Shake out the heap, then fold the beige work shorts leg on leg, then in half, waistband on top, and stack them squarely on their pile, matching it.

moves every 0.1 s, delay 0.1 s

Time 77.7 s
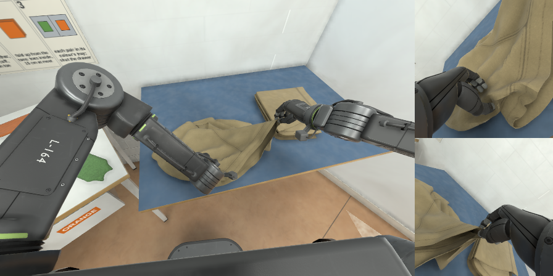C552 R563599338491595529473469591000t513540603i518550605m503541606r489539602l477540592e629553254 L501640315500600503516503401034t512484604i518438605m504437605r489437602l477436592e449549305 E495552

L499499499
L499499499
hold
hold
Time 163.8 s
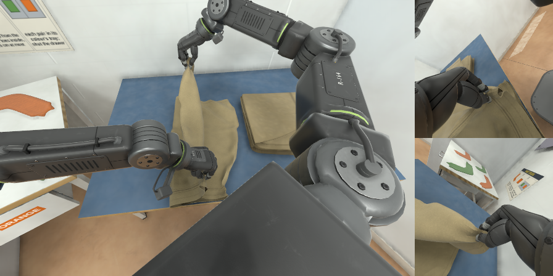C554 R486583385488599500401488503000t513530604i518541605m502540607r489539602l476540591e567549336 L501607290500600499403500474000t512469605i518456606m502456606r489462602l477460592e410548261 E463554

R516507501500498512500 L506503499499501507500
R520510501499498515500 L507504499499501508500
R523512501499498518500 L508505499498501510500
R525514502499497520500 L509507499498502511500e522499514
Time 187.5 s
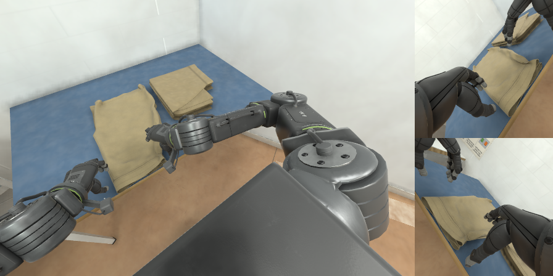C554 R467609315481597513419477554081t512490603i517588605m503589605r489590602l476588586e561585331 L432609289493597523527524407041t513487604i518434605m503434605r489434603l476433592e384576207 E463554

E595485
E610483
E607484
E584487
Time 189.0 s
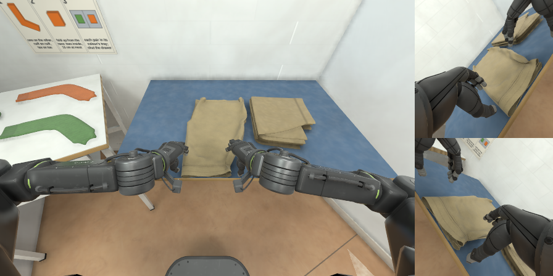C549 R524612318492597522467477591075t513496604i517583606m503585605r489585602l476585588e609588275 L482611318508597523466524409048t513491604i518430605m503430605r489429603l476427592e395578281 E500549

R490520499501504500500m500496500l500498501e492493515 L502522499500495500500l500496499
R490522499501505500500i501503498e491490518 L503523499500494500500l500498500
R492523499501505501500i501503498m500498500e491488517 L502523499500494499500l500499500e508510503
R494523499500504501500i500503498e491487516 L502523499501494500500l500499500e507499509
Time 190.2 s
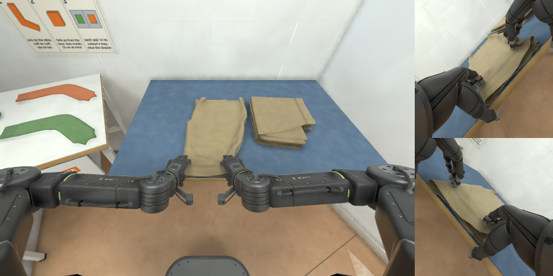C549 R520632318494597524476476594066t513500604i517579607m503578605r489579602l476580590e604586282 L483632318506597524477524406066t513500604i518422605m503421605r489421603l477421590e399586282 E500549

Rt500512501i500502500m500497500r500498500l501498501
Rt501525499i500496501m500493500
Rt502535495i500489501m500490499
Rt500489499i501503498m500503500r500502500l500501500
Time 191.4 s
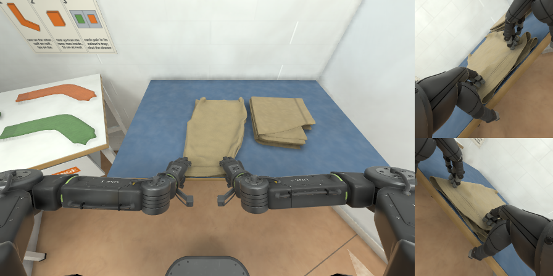C549 R520635318494597524476476594066t513500605i518579605m503579605r490579602l478577591e604588282 L483635318506597524477524406066t513500604i518422605m503421605r489421603l477421590e400587281 E500549

R501505499 L500505499
hold
R500499500m500499500 L500499499m500501501
R500499500m499498500
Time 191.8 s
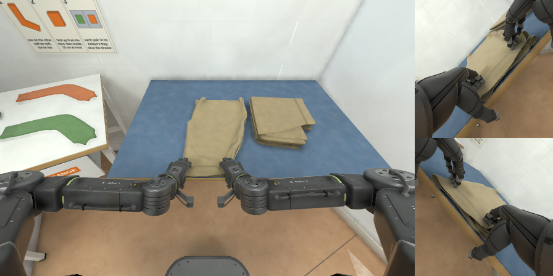C549 R520636318494597524476475594067t513500605i518579605m504580605r490580602l478577591e604588282 L483636318506597524477525406067t513500604i518421605m503420605r489421602l477421590e400588281 E500549

Rr499499500 Li500500501r500500499
hold
Rm500498501 Lm500501500
Rl499503499
Lm500502500r500500501
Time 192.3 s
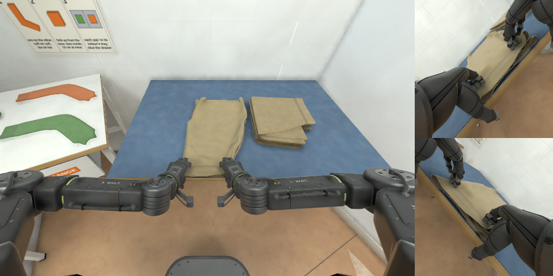C549 R520636318494597524476475594066t513500605i518579605m503580605r489579602l478577591e604588282 L483635318506597524477525406066t513500604i518421606m503421605r489421602l477421590e400588281 E500549

R501501500m499498500 L500501500
hold
Rm499497500 Li500500499
R500502499 L501501500
hold
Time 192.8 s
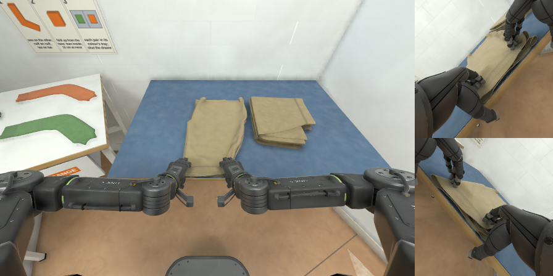C549 R520636319494597524476475594066t513500605i518579605m503579605r489579602l477580590e604588282 L483636318506597524477525406066t513500604i518421606m503421605r489421603l477421590e400588281 E500549

hold
R501502500 L500502499i500501500
hold
hold
Rr501500500
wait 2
Rt500504500i500495500m500495500r500495500l500496501 Lt500494500i500507500m500505500r500503500l500505502
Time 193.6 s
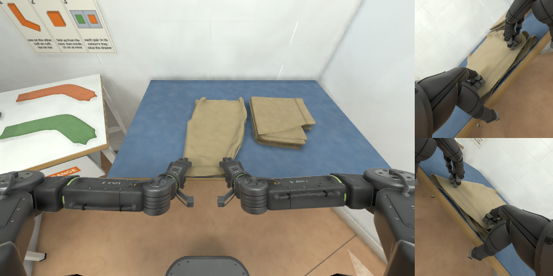C549 R520636319494597524476475594066t513500605i518578605m503579605r490579602l477580590e604588282 L483636319506597524477525406066t513500604i518421605m503421605r489421603l477421590e400588281 E500549

Rr500494500l500496502 Lr500504500
R500501499t500504500i500495500m500495500 L501501500t500494500i500507500m500505500l500505501
Rt500504500i500494500m500495500r500494500l500493501 Lt500494500i500508500m500505500r500504500l500505500
Rt500504500i500494500m500495500r500494500 Lt500495500m500505500r500504500
R500502499t500504500i500494500m500495500 Lt500495500i500507500m500505500r500504500l499504500
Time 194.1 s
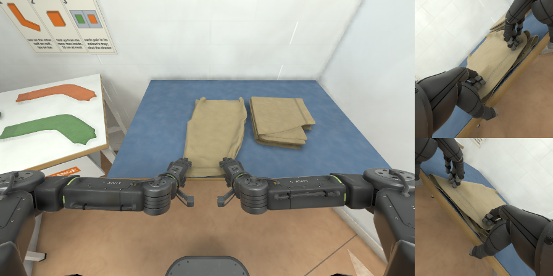C549 R520636319494597525476475594059t513505605i518575605m504576605r490574602l477574592e604588281 L483636319506597524477525406055t513493604i518426605m503424605r489425602l478428592e400588281 E500549

Rt500504500i500494500m500495500r500495500l500497500 Lt500495500m500505500r500504500l499505500
Rt500504500i500494500m500495500r500495500l500496500 Li500506501m500505501r500505500l500505500
Rt500504500i500494501r500495500 Lt500496500i500506501r500505500l500505500
Rt500504500m500495501r500495500l500497500 Lt500497500m500505500r500505500l500505500
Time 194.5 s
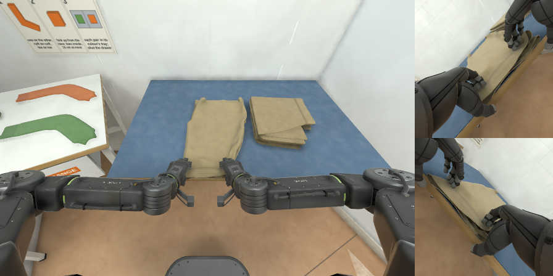C549 R520636319494597525476475594052t513509605i518572605m504574605r490569602l477568592e603588282 L483636319506597525477525406047t513488604i518428605m503427605r489429602l477433592e400588281 E500549

Rt500504500i500495500r500495500l500496500 Lt500497500m500505500r500505500l500505500
Rt500504500i500496500m500495500r500495500 Lt500497500m500505500r500505500l500505500
Rt500504500r500495500l500496500 L499502498t500497500m500505500r500506500l500505500
Rt500504500i500495500m499495500r500495500l500496500 Lt500497500i500501500r500506500l500505500
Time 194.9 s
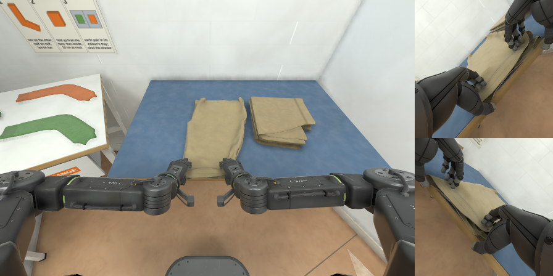C549 R520635319494597525476474594044t513514605i518570605m504571605r490565602l477563592e603588282 L483635319506597525476525406042t513484604i518430606m503429605r489435603l477440592e400588281 E500549

Rt500504500r500495500l500496500 Lt500497500i500499500m500505500r500506500l500505500
R501502498t500504500m500495500r500495500l500495500 L500503499t500497500m500501500r500506500l500505500
Rt500504500i500495500m500495500r500494500l500495500 Lt499497500r500506500l500505500
R501503498t500504500m500495500l500494500 Lt499497500m500501500r500506499l500505500
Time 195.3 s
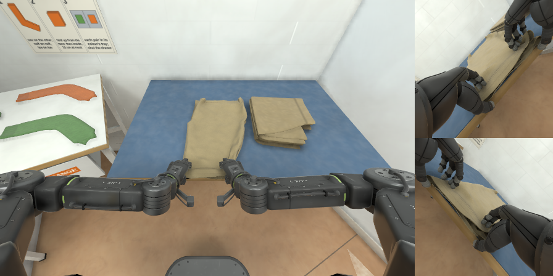C549 R520635319494597525476474594039t513518605i518569606m504570605r490563603l477559592e603588282 L483635319506597525476525406039t513481604i518429606m504429605r489441603l477446592e400588281 E500549

Rt500504500i500495500m500495500r500494499l500494500 Lt500497500m499500500r500507499l500505500
Rt500504500m500495500r500493499l501494500 Lt500496500r500506499l500505500
Rt499504500i500495500l501494500 Lr501505500l500505500
Rt499504500i500495500m500495500r500494499l500494500 Lt500497500r501505500l500506500
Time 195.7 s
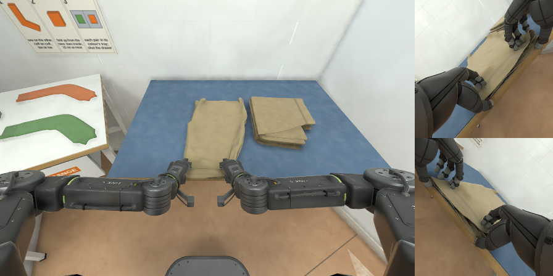C549 R520635319494597525476474594032t513523605i518567606m504567605r490560603l477550592e604588282 L483635319506597525476525406036t513477604i518428605m503428605r489449602l477453592e400588281 E500549

R501503499t500505500i500495500r500499499l500494500 L499502499499499500500t500497500r500505500l500506500
Rt500500499i500494500m500495500l500494499 Lt500496500r500506500
R501503499l500495499 Lr500506500
Ri499493499m499499499 L500502500t500496500i499500500r500506500
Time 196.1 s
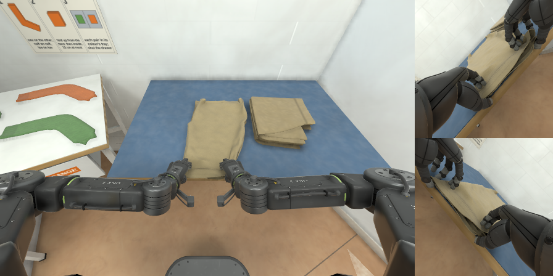C549 R520635319494597525476474594028t513525605i518566606m504566606r490559602l477543592e604588282 L483635319506597525477525406033t513473604i518428606m503427605r489455602l476459592e400588281 E500549

Rt501514496i499491498m499496499l499507501 Lt500496500r500506499
R501503498t503530488i499482496m500491498r500497499l500520500 Lt500492498i500504500m500502500r499490501l497490502
Rt504533485i499480495m500490498r500496499l501519500 Li500505500m500503500r501477499l500473500
R501503500t503525488i499484496m500492498 L499502500
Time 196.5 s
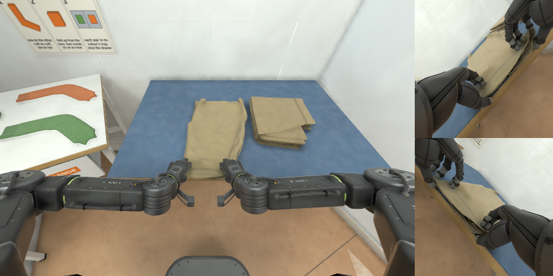C549 R519635319494597525476475594020t513530603i518562605m504564605r490558602l475548592e604588282 L483635319506597524477525406031t513471605i518428605m503428605r488457603l476458593e400588282 E500549

Rt503525487i499485496m500493499r500498500l501502500 Lt501494498
R500502503t503525486i499485495 Lm500503500
Rt503527485i499484495m500493498r500498500l500498500
R500502502t503528484i500484495m500493498l500498500 L500502501
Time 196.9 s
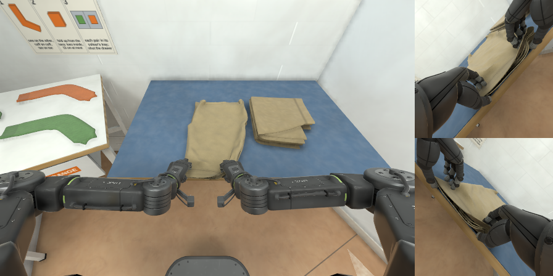C548 R519635319494597524476475594011t514534603i518557605m504559604r490555601l477559592e603588282 L483635319506597524477525406027t513468604i518430606m504428605r489435602l477434592e400588282 E500549

Rt503529483m500493498r500498500
R500502503t503529483r500498500l500498500
Ri499484495 L500502501
R500502499t502524484i499483494m500493498r500498500
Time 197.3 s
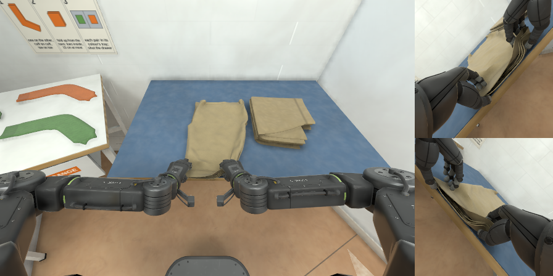C549 R519634319494597524476475594003t515540601i518555604m504558604r490553601l477557592e603588282 L484635318506597524477525406026t513468604i518431605m504429605r490434602l477433592e400588282 E500549

R500502499t503525484i499482494m500492498r500498500 L501502501
Rt503526482i499481493r500497500l500499500
Rt503527481m500491497 L501501501
Rt503527480i499479492r501497499
R500502500t504528479m500490497r501496499
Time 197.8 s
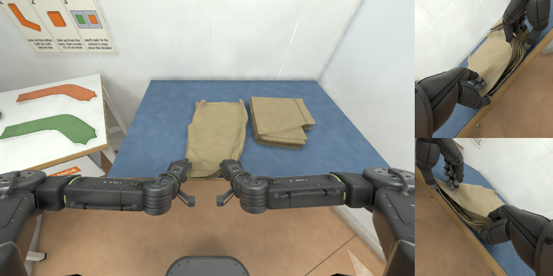C549 R519634319494597524476475594003t515541601i517556604m503557604r490551601l477555592e603588282 L484635319506597524477525406026t512469604i518431605m504430605r490434602l477433592e401588282 E500549

Rt504529479i500478492
R499502499t504529478i500478491 Lt501494498i500502500
Ri498477491m500490497l500499500 L502501501t501493498i500503500m500502500
R499502499t503529478r500496499 Lt501492497i500504500
Lt501491497m500503500
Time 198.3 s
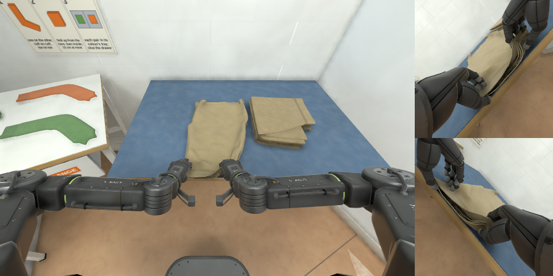C549 R519634319494597524476475594001t514543600i515556605m503557604r490551601l477555592e603588283 L484635319506597524477525406024t512468604i518432606m504431605r490434602l477433592e401588282 E500549

Lt502490497i499505500r500501500
Rr500498499 L501502501t502488496i499505499m500503500l500501500
Lt502487495i499506499
R499503500 L501501501t502485495i500506499m500503500r500502500
Rr501497499 Lt503484494i500506499m500503499l500501500
Lt503483493i500507499m500504499
R500502499 Lt503482492i500507499m500504500r500502500l500502500
Lt503480491i500507499
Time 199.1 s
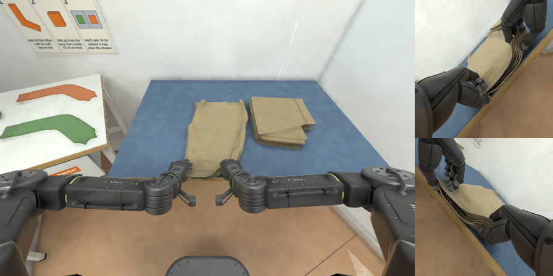C549 R518634319494597524476475594001t513543600i513557605m502557604r489550601l477554592e603589283 L484635318506597524477524406018t512466604i518437605m504435604r490436602l477434592e401588283 E500549

Lt503479491i499507499m500503500l500502500
Lt503478490i499508499m500503500
Lt504476489m500504499r500501500l500502500
Lt504475488i500509498m500504499r500502500
Lt504474487i500509498m500505499l500502500
Lt504473486i500510498r500502500
Lt504472485m500504499
Lt504470484i499510497m500504499l500501500
Lt505469483i499511497m500505499r500501500l500502500
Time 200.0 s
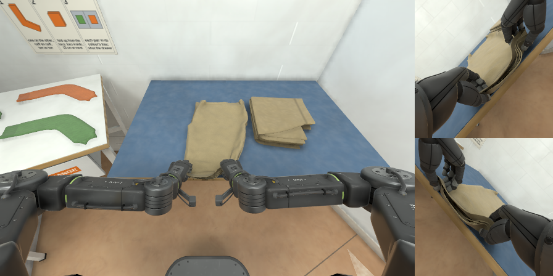C548 R518634319494597524476475594001t513543600i513557605m502557604r490550601l477554592e603589283 L484635318506597524477524406010t512464604i518443604m504440604r490440602l477439592e401588283 E500549

L501501502t505468482i499511497
L501501501t505467481i500512497m500505500r500502500l500502500
L500501501t505466480i500512496m500505499
L500502499
L500501497t504472482i499516495m500507498r500501500l500501500
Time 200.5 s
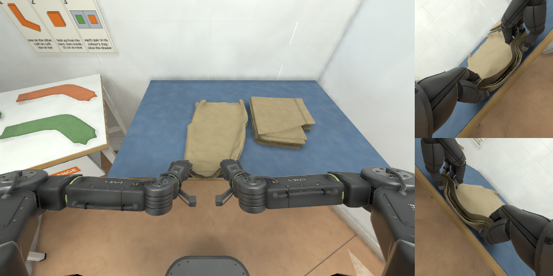C549 R518634319494597524476475594001t513543600i513557605m503556604r490550601l477554592e602589283 L485634318506597524477525406002t513456602i518442604m504441604r490443602l477441592e401588282 E500549

L500501496t505472481i499517495m500508498
L500501496t505471480i499518495
L500501496t505471479i499519494m500509497
L500502497t505470478
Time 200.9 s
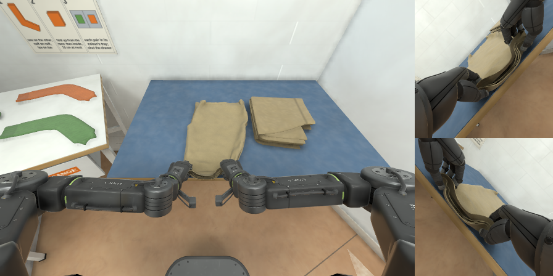C549 R518634319494597524476475594001t513543600i513557605m503556604r490550601l477554592e602589283 L485634317506597524477525406002t513455602i518441605m504440604r490443602l477442592e401589282 E500549

Lt506469477i500520493m500510497
Lt506469476i500521493
Lt506468475m500511497
Lt506468474i499522493
Lt506467473
L500501499
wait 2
R500500500 L500499500499500500500
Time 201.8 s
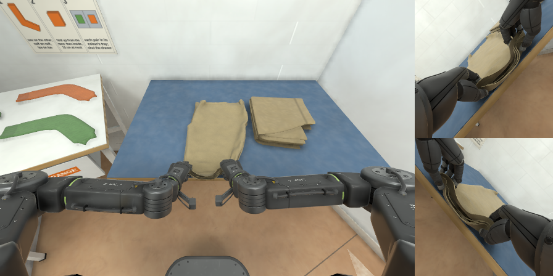C549 R518634319494597524476475594001t513543600i513557605m503556604r490550601l477554592e602589282 L485634317506597524477525406001t513454602i517440605m503440604r490443602l477442592e401589282 E500549

R500498500499500500500 L500497500
R500492501498500500500 L500492501498500501500
R500487502497500499500m501490496 L500486502497500501500
R500480504497500499500 L500479504497500501500t507468474i500523492e501483511
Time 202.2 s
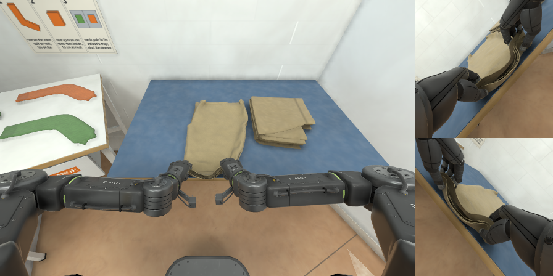C549 R518633319494597523476476594000t513543600i513557605m503556604r490550601l477554592e603588283 L485633317505597523477523406001t513453602i517440605m503440605r490443602l477442592e401588282 E500549

R500475505497501499500i504475490 L500474507497500501500e500471517
R500470508497501499500t505526481i504477492m501492497 L500471510497500501500e501467518
R499468512496500499500t503520487i505481494m501494498r500499500e499473514 L500468513497501501500e500468515
R499468515496500499500t501513493i503486496m501497499r500500501e499464517 L500468515496501501500t505468474m501511496e501465514
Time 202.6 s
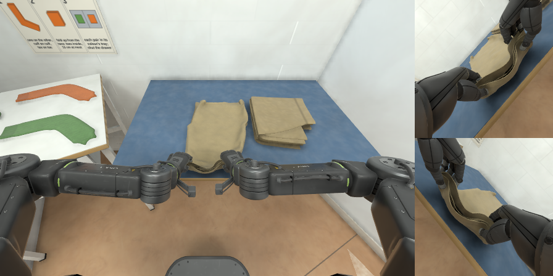C549 R519624321495598519476481595000t516544600i516557605m503555604r490549600l477554592e602583285 L484624320504598519477520405000t514453601i520440605m503441605r490443602l477442592e401580286 E500549

R499468517497500499500t498509496i499488497m500498500r500501501l500499500e498456518 L500468517e501458515
R500469519497500499500e498453516 L500469519497500500500e503454514
R501470521497500499500t499510495r500501500e497452513 L499470521497499501500m500511496e502455511
R501471522496500499500t500515491i500485495m501496498r500499500e496455510 L499471522496499501500e504456508
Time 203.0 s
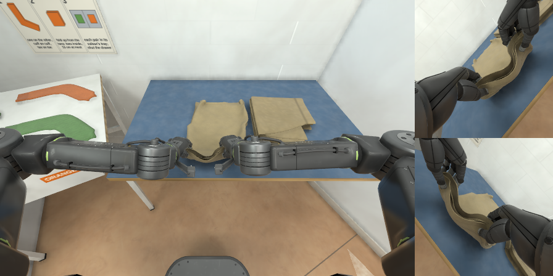C549 R518615326496599515476484596001t516542601i517557605m503555604r490550602l477554592e602570291 L485615325504599516476516404000t515452601i520439605m504441605r490443602l477442592e401567291 E500549

R500472523496500499500t499513493i500486496e495460508 L499472523496500501500e505460506
R500474524496500499500t500517490i500484495m500495498e494469506 L500473524495500501500e504469504
R500475525495500499500t500520487i499481493m500494498e494476505 L500474525495500501500t505469475e507475504
R500475526495500499500t499514493i499485496m500496499r500501500 L500475526495500501500
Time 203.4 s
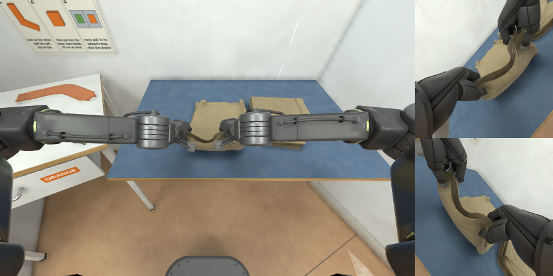C549 R519604336498600510475490596001t517543601i518557605m503555604r490549602l477553592e600555294 L484604334502600510476510403000t514451601i520439605m503441605r490443602l477442592e403553294 E500549

R499476527495500499500t499511494i499488496m500497499 L500476527495500501500
R499478526496500499500 L500478527495500501500
R499481525496500499500t499511494i500487496r500499500 L500481525496500501500t505471476
R500485522497500499500 L500485522497500501500
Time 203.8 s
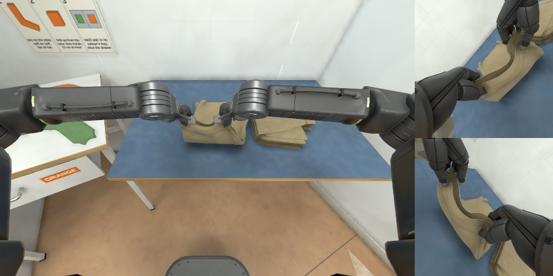C549 R518596345499600503475497597001t516542601i517557605m503555604r490550602l477553592e597550296 L484596344501600503476503403000t514450600i520439605m503441605r490443602l477442592e406547295 E500549

R500488518497500499500 L500487518497500501500
R500492513 L500491513
R500494508 L500494508
R500496503500500500500
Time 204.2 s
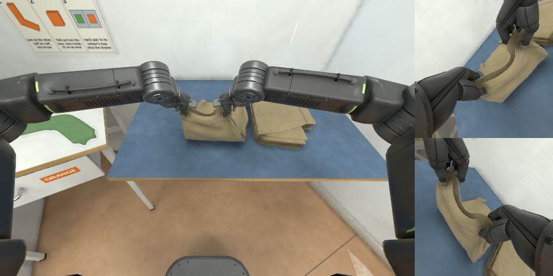C549 R518593351500600499475501597001t516542601i517557605m503555604r490549602l477553592e594547297 L484593349500600499476499403000t514450600i520439605m503441605r490443602l477442592e409544297 E500549

R500498501
R500499499
hold
hold
B502500500
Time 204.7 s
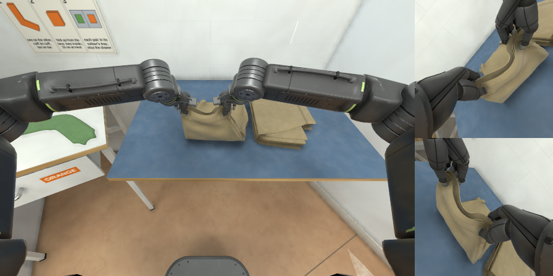C549 R518592352500600499475501597001t516542601i517557605m503555604r490549602l477553592e594547298 L484592351500600500476500403000t514450600i520439605m503441605r490443602l477442592e409544297 E500549

B510500500
B520501500
B530501500
B538501500
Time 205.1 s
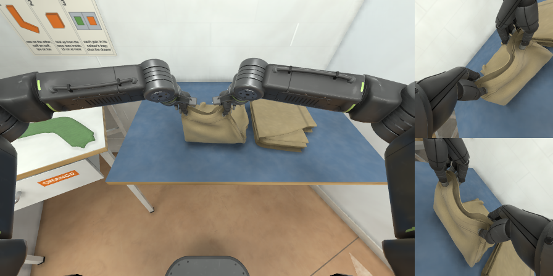C548 R518592353500600500475500597001t516542601i517557605m503555604r490549602l477553592e594548298 L484592351500600500476500403000t514450600i520439605m503441605r490443602l477442592e409545297 E500549

B544501500
B548502500
B549502500
B548502500
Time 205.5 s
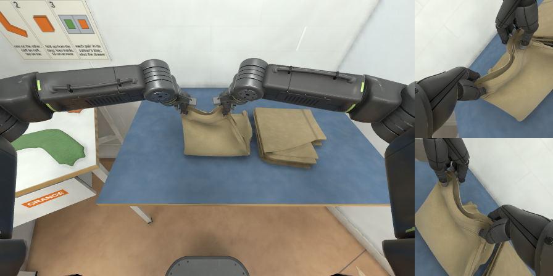C549 R518592352500600499475501597001t516542601i517557605m503555604r490549602l477553592e594547298 L484592351500600500476500403000t514450600i520439605m503441605r490443602l477442592e409544297 E500549

B546501500
B541501500
B533501500
B524501500
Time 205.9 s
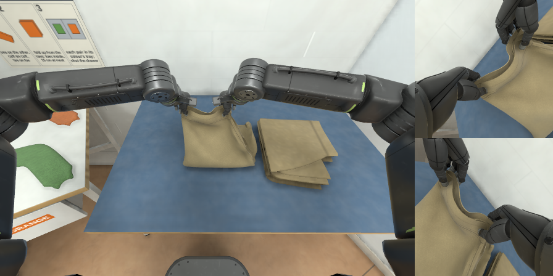C549 R518592351500600499475501597001t516542601i517557605m503555604r490549602l477553592e594547295 L484592350500600499476499403000t514450600i520439605m503441605r490443602l477442592e409544294 E500549

B514501500
hold
hold
hold
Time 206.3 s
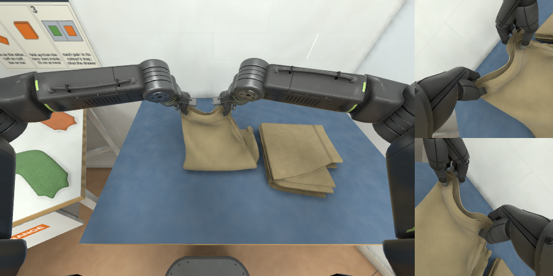C549 R518592351500600499475501597001t516542601i517557605m503555604r490549602l477553592e594547297 L484592350500600499476499403000t514450600i520439605m503441605r490443602l477442592e409544296 E500549

hold
hold
hold
hold
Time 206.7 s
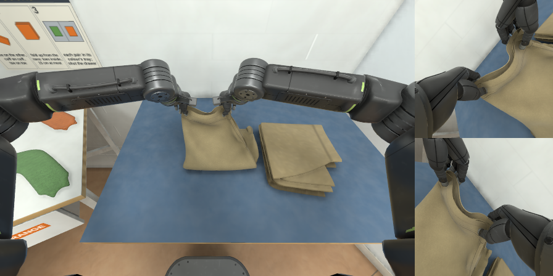C549 R518592352500600499475501597001t516542601i517557605m503555604r490549602l477553592e594547297 L484592351500600499476499403000t514450600i520439605m503441605r490443602l477442592e409544297 E500549

hold
hold
L500499499
hold
hold
